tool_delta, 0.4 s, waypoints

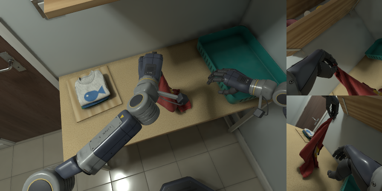R 247 662 372, -42 86 30, -70 -51 50, 50, tips 15 14 124, 21 79 125, 4 79 125, -13 80 121, -28 82 109. L 6 519 389, 7 81 58, -12 59 -80, 0, tips 15 -47 121, 21 -59 125, 4 -57 125, -12 -54 121, -27 -56 109. Base. Camera 1687, -8 88 46, 100 9 0

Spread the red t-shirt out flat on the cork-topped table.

R502501496494502496501t500499500i500500500m500501500r500501500l500500500 L495476461509488486501t502485493i499514495m501504498r500500500l500499500
